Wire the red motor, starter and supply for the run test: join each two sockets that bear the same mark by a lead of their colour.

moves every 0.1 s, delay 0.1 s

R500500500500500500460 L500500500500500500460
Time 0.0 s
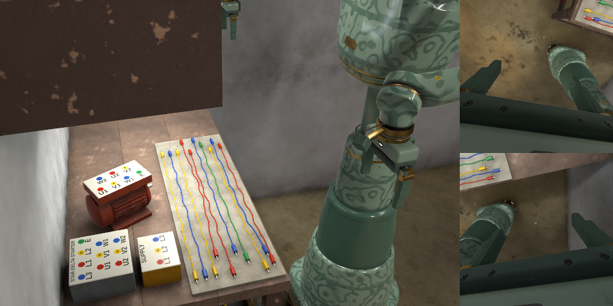C534 R500656689501600501470500595110e570583693 L580651440500600499470501595110e648574439

R500498499502497499460 L499498503499502498460
R500496496504493498460 L498496507498506496460
R499493493506489498469 L496494514498510494479
R498490489508486497500 L494492521497512493500
R498488487509485496500 L493490524496513492500
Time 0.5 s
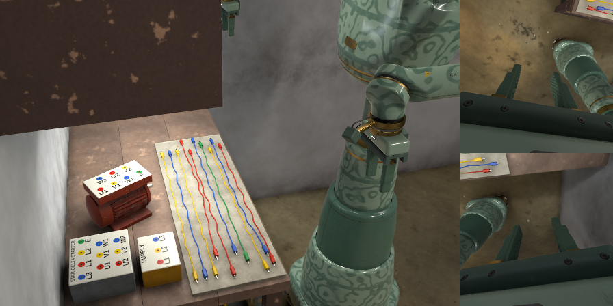C534 R500654687503600508458494590050e569583693 L578650444507600496481505598049e645577440

R498488487508485496500 L493490524496513491500
R498488486508485496500 L492490525497513491500
R498489486509485496500 L492489525497513491500
R498488486509485496500 L493489524496513491500
R498488486508485496500 L493490524496513492500
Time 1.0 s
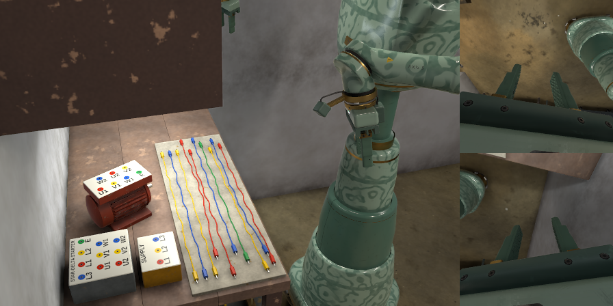C534 R498647679505596526433484572050e563583690 L574644458521597485508513599049e632585442

R498489487508485496500 L493490524496513492500
R498488486509484496500 L492489525496514491500
R498488486509485496500 L492489524497513491500e460487502
R498489486508485496500 L492489524497513491500e458480502
R497488486508485496500 L493489524496513491500e456478506
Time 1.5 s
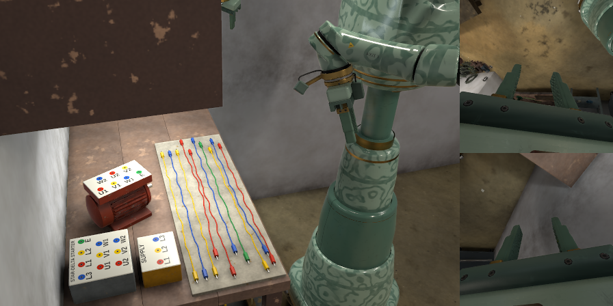C534 R497640671502590543414480546050e558584686 L569638472530591472535517592049e613584445

R497488487509485496500 L493490524496513491500e455477510
R498489486509485496500 L493490524497513491500e456476513
R498488486509485496500 L493489524497513492500e457476518
R498488486508485496500e489496493 L493489524496513492500e458475522
R498488485508485496500e488492495 L492489525496513491500e459475527
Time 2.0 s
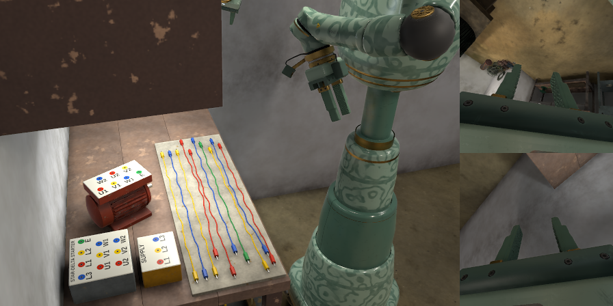C534 R495634663494582557403482516050e553586682 L565632485535583457559516579049e589571451

R498488486509485496500e487491495 L492489525497512491500e462476531
R497488486509485496500e487491494 L492489525497512491500e464476533
R497488486508485496500e488490494 L492489525497513492500e467476537
R498488485508485496500e488489494 L492489525497513492500e470476540
R499489486509484496500e489489495 L492490523496513491500e475482539
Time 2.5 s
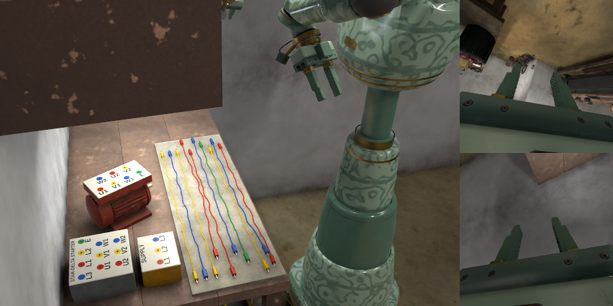C534 R494627655482573566402489484050e546581679 L560627499536573442579509560049e568558468

R499490488509485496500e490491495 L493492520496513491500e481488536
R498491490507487497500e492491496 L495493516497512493500e486488531
R499494493506489497500e495492499 L497495511498509495500e491491523
R500497496504493498500e497495499 L498497506499506496500
hold
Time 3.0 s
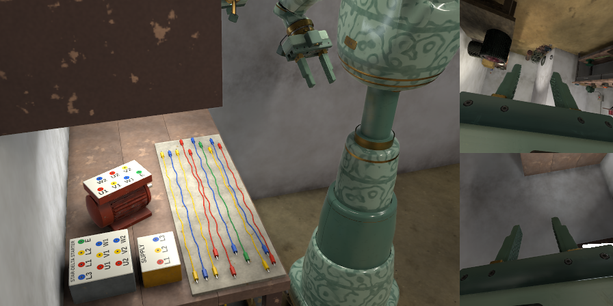C534 R493623650469565570409500460050e541576676 L557623508532565431591501542049e558550487

hold
R501500500500500500500
hold
R500502500e498500500 L501503500e499497504
R500506500e497502500 L501507500e498496507
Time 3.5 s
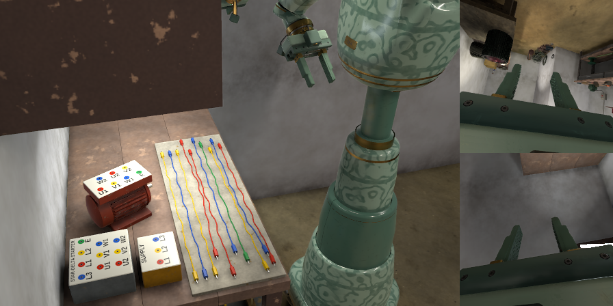C534 R493623650468564570409500459050e541576676 L557623508532564430591500541049e558550488

R501510500e498505500 L500509500e498499507
R500512500e498508500 L500512500e498503507
R500515500e498512500 L500515500e499507507
R501519500e498515500 L501519500e499511506
R501521500e499517500 L501521500e499513506
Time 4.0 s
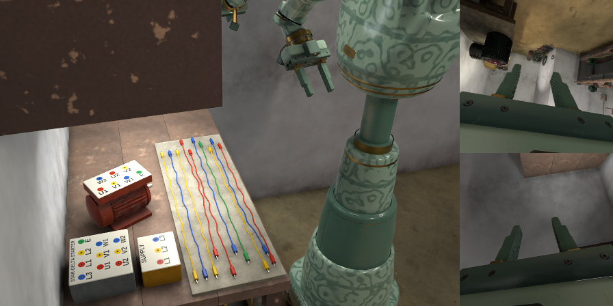C534 R493631650468564570409500459050e540579676 L557631508532564430591500541049e557551492

R500523500e499519499 L500523500e498516506
R500524500e499519499 L500523500e499517506
R500520499e499518500 L500520500e499515505
R501519499e499518500 L501520500e499516504
R501520500e499518500 L501520500e499517503
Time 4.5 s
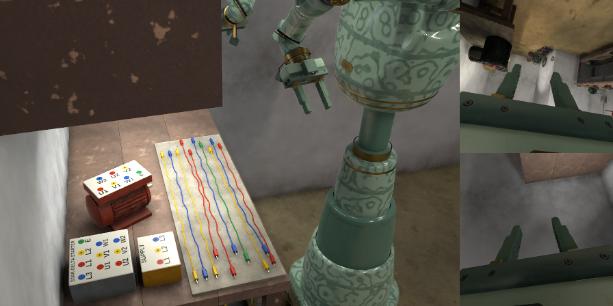C534 R493643650468564570409500459050e539589676 L557643509532564430591500541049e556559495

R500519500e499518500 L501519499e499516503
R500518500e499517500 L500518500e499515503
R500517500e499516500 L500517500e499515503
R501517500e499516501 L501517500e499515503
R501520500e499518500 L501520500e499517503
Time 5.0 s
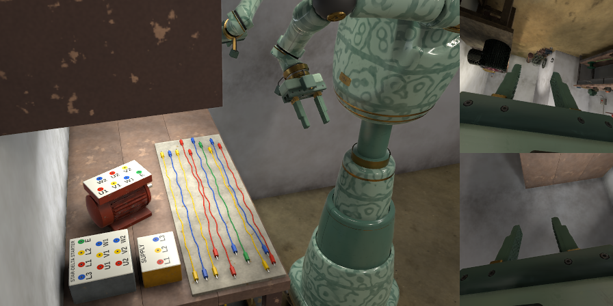C534 R493654650468564570409500459050e538599676 L557654508532564430591500541049e556568497

R500519500e499518500 L500519500e499517503
R500519500e499518500 L500519500e499517503
R501519500e499518500 L501519500e499517502
R501518500e499517500 L501518500e499517502
R501517500e499517500 L500517500e499516502
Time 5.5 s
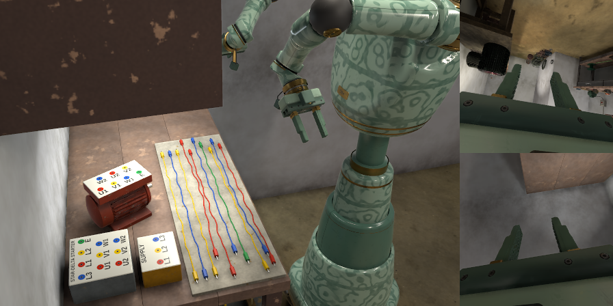C534 R493665650468564570409500459050e538609676 L557664509532564430591500541049e555577498

R500517500e499517500 L500517500e499515502
R500518500e499517500 L501518500e499516503
R500517500e498516500 L501517500e499516502
R500519500e498518500 L500519499e498518502
R500520500e499519500 L500520499e498519502
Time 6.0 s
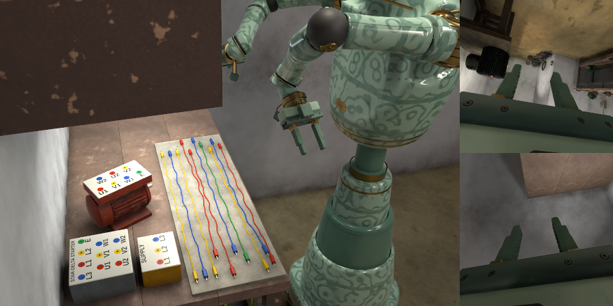C534 R493675650468564570409500459050e537618676 L557674509531564430591500541049e555586499

R501517500e499517500 L500518500e498516502
R501515500e498515501 L501515500e498514502
R501518500e498518501 L501518500e498517502
R500522500e498521500 L500522500e497520503
R500520500e498519500 L500520500e497519502
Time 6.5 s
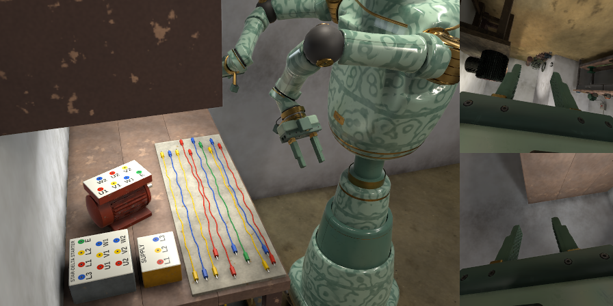C534 R493685650468564570409500459050e536628676 L557685508532564430591500541049e554595500

R500519500e498518500 L500518500e497518502
R501518500e498517500 L501518500e497517502
R501517500e498517500 L501518500e497517502
R500517500e498517500 L500517500e497516502
R500517500e497516500 L500517500e497516502
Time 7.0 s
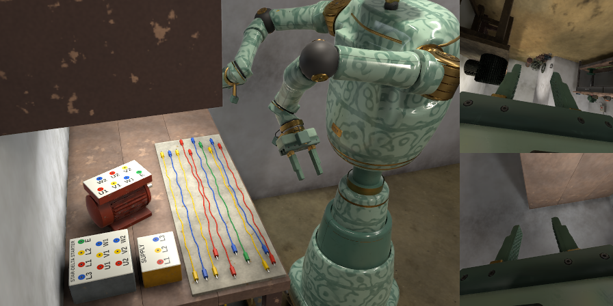C534 R493696650469564570409500459050e535638676 L557696509531564430591500541049e552605501

R500520500e497518500 L501519500e497518502
R501520500e497519500 L501520500e496519502
R501519500e497519500 L500520500e496518502
R500519500e497519500 L500520500e496518502
R500519500e497518500 L500519500e496518502
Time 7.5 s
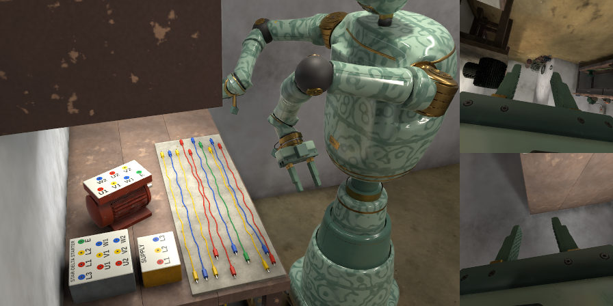C534 R493707650468564570409500459050e534648677 L557707509531565430591500541049e551614502

R500518500e497517500 L501517500e496516502
R501519500e497518500 L501519500e496517503
R501518500e496517501 L500518500e496516503
R500517500e496517501 L500517499e496516503
R500516500e496516501 L500516499e496515502
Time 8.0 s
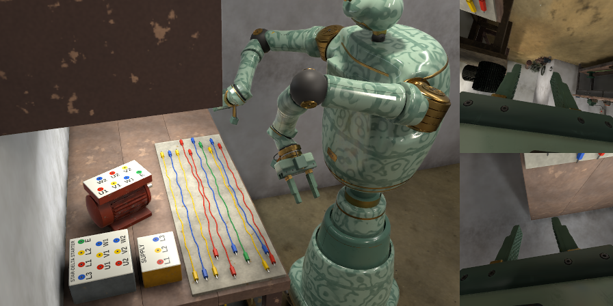C534 R493717650468564570409500459050e532658677 L557717509531565430591500541049e549624503

R500513500e496513501 L501513500e497512503
R501510500e497510500 L501510500e497509504
R501506500e498506500 L501507500
R501503500e499502500
hold
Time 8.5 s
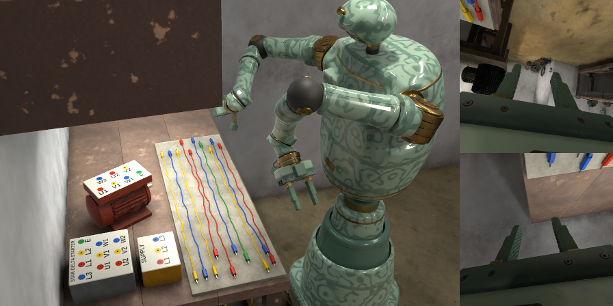C534 R493723650468564570409500459050e530664677 L557723508531565430591500541049e547629504

hold
hold
hold
hold
Le498510490
Le498517480
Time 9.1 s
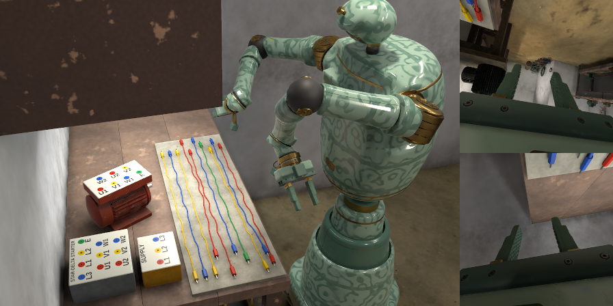C534 R493723650469564570409500459050e530664677 L557723508531564430591500541049e547629504

L500500500e498521480
Le499516486
hold
hold
hold
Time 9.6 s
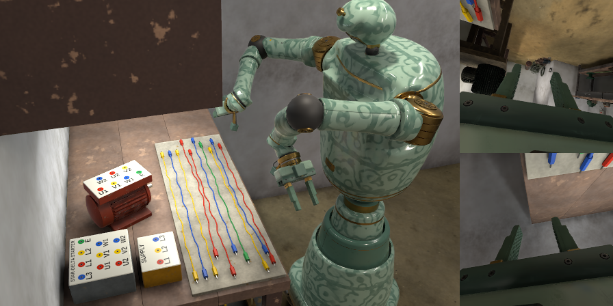C534 R493723650469564570409500459050e530665677 L557723508532565430591500541049e546636496

hold
hold
B502501499
B506503497
B510506494
L499501499500500500500 B513508492
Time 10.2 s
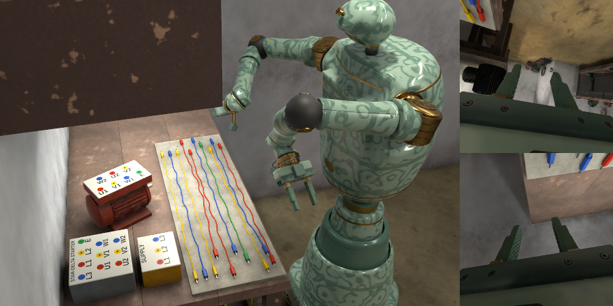C534 R492723650469564570409500460050e530665677 L555723508531564430591500540049e545636495

B517509491
B520511490
B522512488
B523513486
B525514485
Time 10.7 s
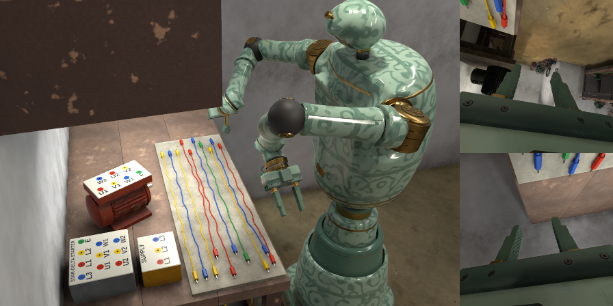C534 R487723646472564571407500463050e526665672 L544723502528564429593500537049e535637490

B527515485
B528515485
B528515485
B527515485
B526515485
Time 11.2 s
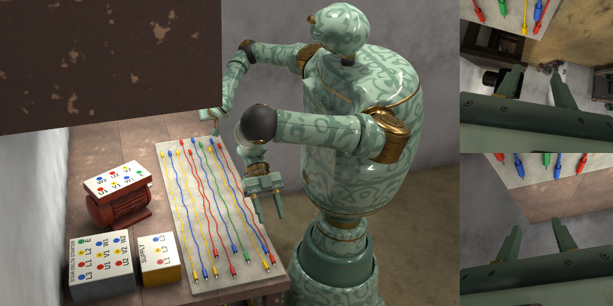C534 R479723641476564573405500469050e520665665 L528723494524564427595500531049e518637483

B525514486
B523512487
B520511489
B517510490
B515508492
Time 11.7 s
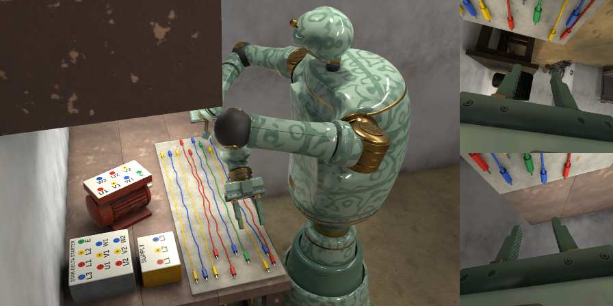C534 R473723638480564574404500473050e515665660 L514723488520564426596500527049e503637478

B512506494
B508505496
hold
L502499500
hold
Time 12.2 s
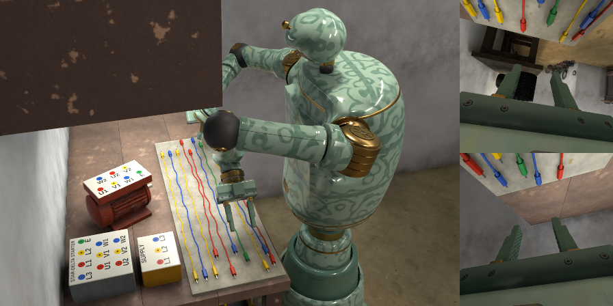C534 R470723636481564574403500475050e512665657 L509723486519564426597500525049e497637476

hold
hold
hold
hold
hold
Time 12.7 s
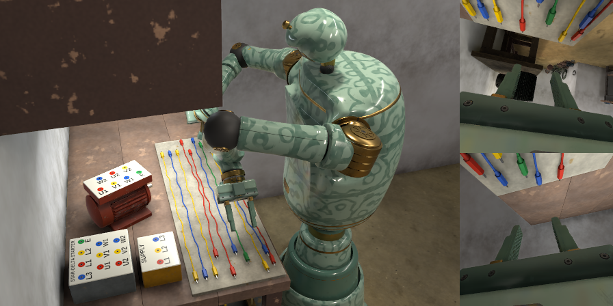C534 R471723637481564574403500475050e512665657 L510723486519564426597500525049e497637476

hold
R500502500 L500502500e501495508
R500509500e496504499 L500509500e501493518
R500518500e493509499 L500517500e501497523
R500521500e493513500 L500520499e500503522
R500518500e494514501 L500518499e500505517
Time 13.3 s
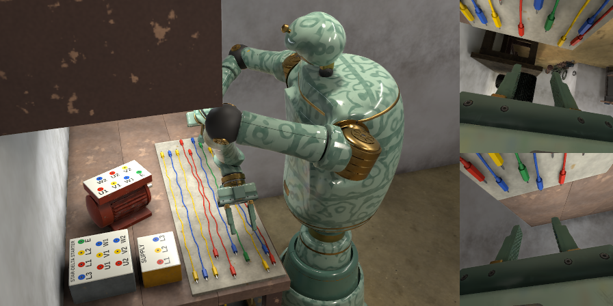C534 R471728637481564574403500475050e510667657 L510727486519564426597500525049e497635482

R501511500e496509501 L501511500e501502514
R501502500e498501500 Le503497510
hold
hold
hold
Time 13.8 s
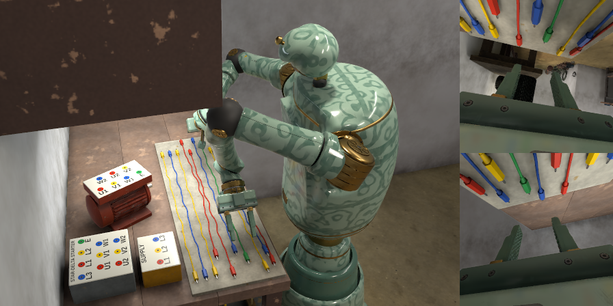C534 R471732637481564574403500475050e509670657 L510732486519564426597500525049e498636489

hold
R502512500500500500472 L504512500500500500472e495516494
R503523500500499500500 L507523500e490531491
R502524500 L506524500500499500500e490534488
R502518500500499500500 L505519500e493528489
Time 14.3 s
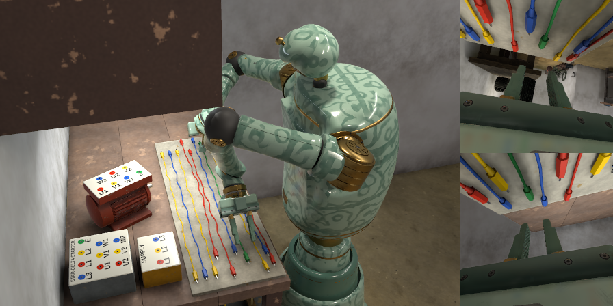C534 R471738637481564574403500475022e508673657 L511738486519564426597500525022e496642487

R502510500 L504510500
L502502500
hold
hold
R501505499 L498506499e499508497
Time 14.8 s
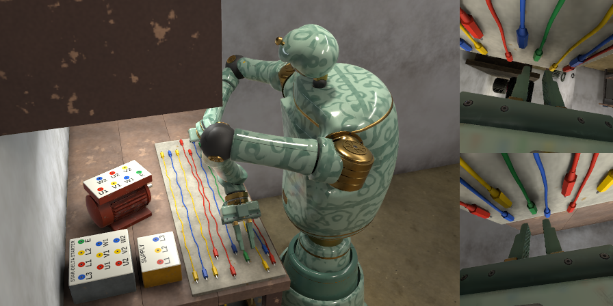C534 R472743637480564574403500474022e508676656 L513743486520564426597500526021e494650484

R502510498 L497511499e498515495
R501512498 L498513499e498517495
R501512499 L500512500e498516495
R501509500 L500509501e499514495
R500505500 L500506500e499510495
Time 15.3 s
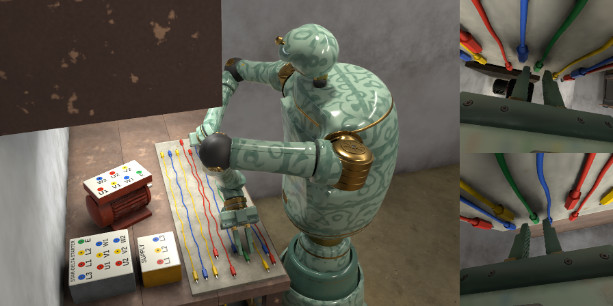C534 R472748636480564574403500474022e507678654 L512748486520564426597500526021e493657482

R500502500 Le500505497
hold
hold
R501500499500500500478 L501500500500500500478
hold
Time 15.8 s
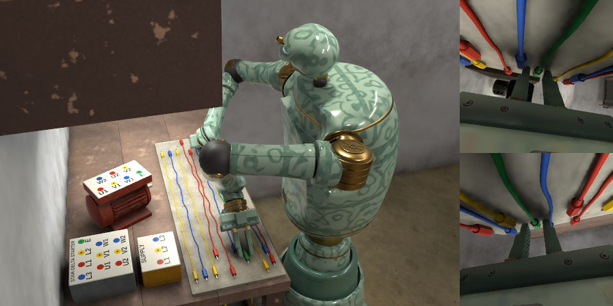C534 R472750636480564574403500474022e507679654 L512750486520564426597500526021e493659481

hold
hold
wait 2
R499492498496503503500 L497492501503498503500e499495487
R497482496492506505500 L493484502506495507500e500488477
R495471492489509506500 L486474502508493510500e502476473
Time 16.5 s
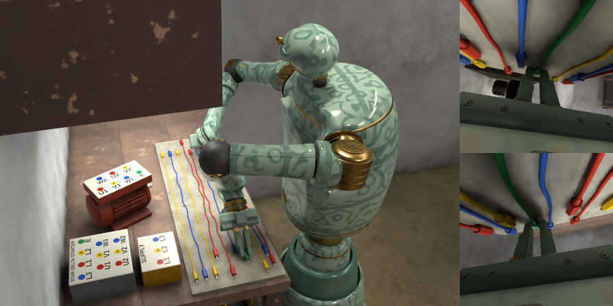C534 R472748636480566573403498475012e507678655 L511749486519566427596501527012e493658479

R492464488488511507500 L479468502508492511500
R490462485487511508500 L475466502509491511500
R489463484487511508500 L473468501509491511500
R488462483486511507500 L470469500510491511500
R487464481486511507500 L469470500510492511500
